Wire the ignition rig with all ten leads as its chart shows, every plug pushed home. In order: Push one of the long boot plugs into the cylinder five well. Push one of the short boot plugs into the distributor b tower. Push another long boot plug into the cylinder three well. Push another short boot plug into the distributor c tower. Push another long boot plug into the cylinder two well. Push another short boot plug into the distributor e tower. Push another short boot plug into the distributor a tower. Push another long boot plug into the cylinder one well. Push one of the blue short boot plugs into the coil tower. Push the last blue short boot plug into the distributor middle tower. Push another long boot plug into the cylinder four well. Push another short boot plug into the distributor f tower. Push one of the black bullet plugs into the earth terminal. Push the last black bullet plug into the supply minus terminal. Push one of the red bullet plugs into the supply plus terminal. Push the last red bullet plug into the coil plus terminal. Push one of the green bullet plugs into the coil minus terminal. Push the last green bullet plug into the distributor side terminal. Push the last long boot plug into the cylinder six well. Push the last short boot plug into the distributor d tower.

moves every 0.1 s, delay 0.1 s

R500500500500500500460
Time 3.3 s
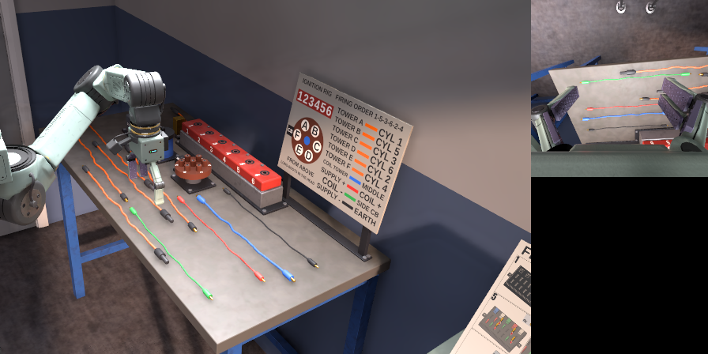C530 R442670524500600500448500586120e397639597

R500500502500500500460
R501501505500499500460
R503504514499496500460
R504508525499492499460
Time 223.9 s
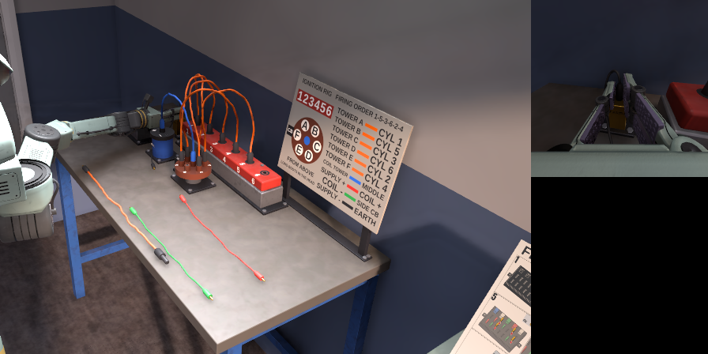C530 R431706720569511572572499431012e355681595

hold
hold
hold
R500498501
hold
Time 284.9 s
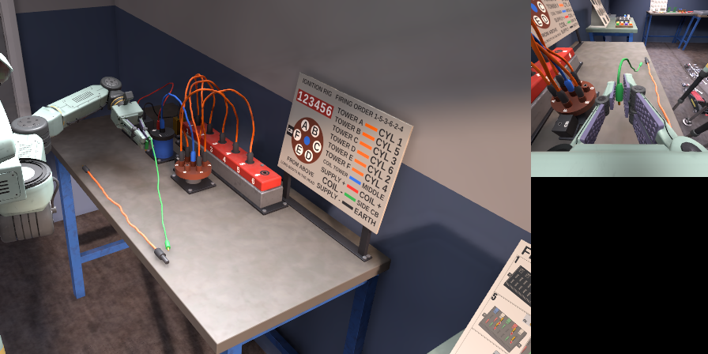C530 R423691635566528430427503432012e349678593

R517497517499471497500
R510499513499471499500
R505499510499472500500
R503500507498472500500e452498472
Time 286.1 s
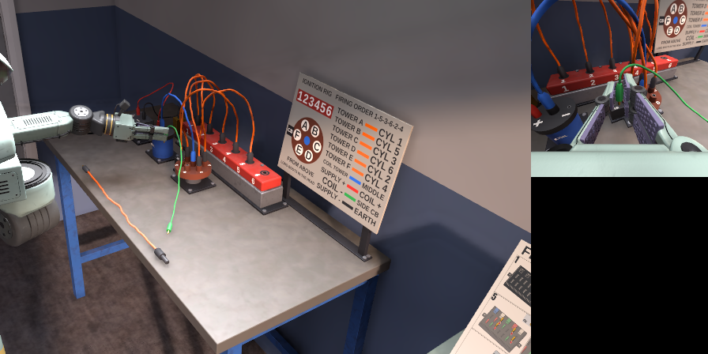C530 R430691646592521533533501406012e307670563

R499500502502476499500
R499500502502476498500
R499501503502477498500e513470504
R499502504503477498500
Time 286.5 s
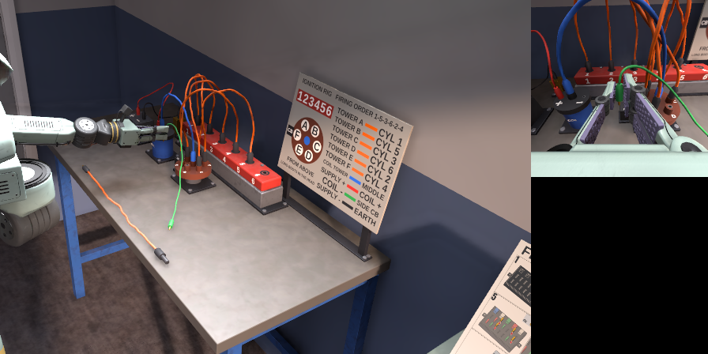C530 R429691648576517563563503423012e310656562

R499502504503478498500
R500501504504477497500
R500501504504477497500
R500501505504477497500
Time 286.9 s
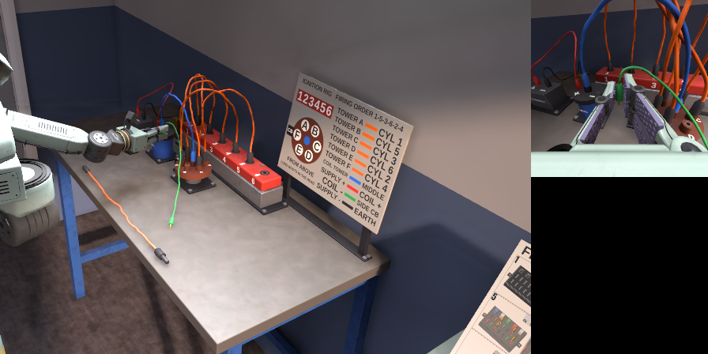C530 R429692649552511584585503447012e319652570

R500502505504477497500
R501502505504476497500
R502503508505476497500
R502505518504481497500
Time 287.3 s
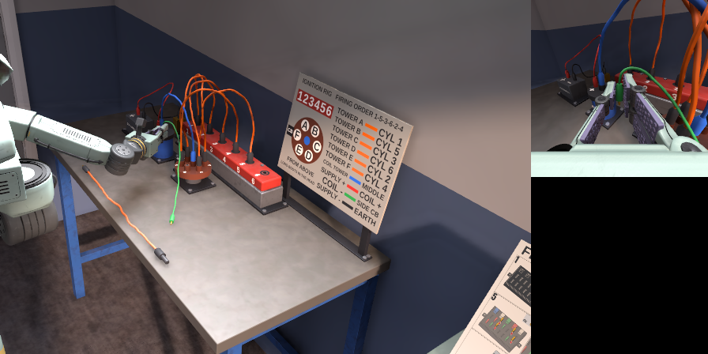C530 R428693652522505597597502477012e333658583

R501508529503487498500
R501506534501493499500
R502504533
R503502525
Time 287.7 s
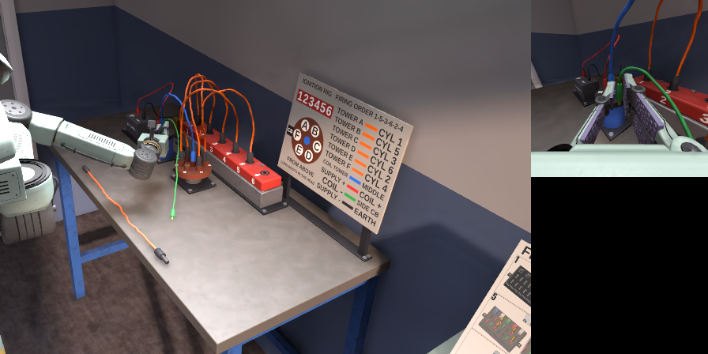C530 R428695663505501600600500495012e342663589

R502501516
R501500509
R501500506
hold
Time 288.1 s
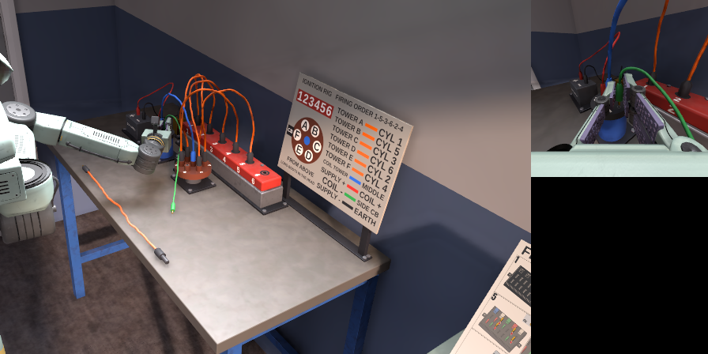C530 R429696670506501600600500494012e342664589

hold
R500500500
hold
hold
R500502500500500499500
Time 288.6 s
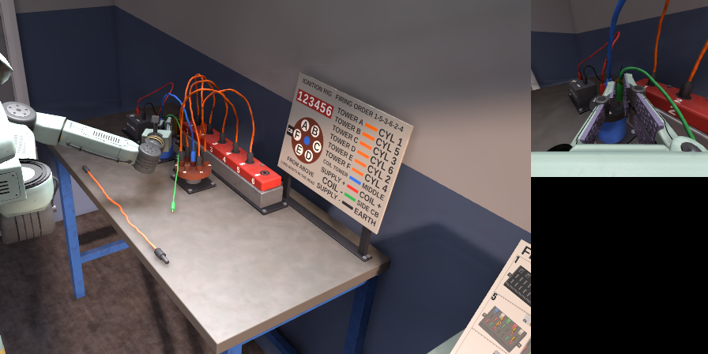C530 R429696670506501600600500494012e343664589

R500504500500500498500e502502501
R499506500e502503501
R500507500e501503501
R500508500
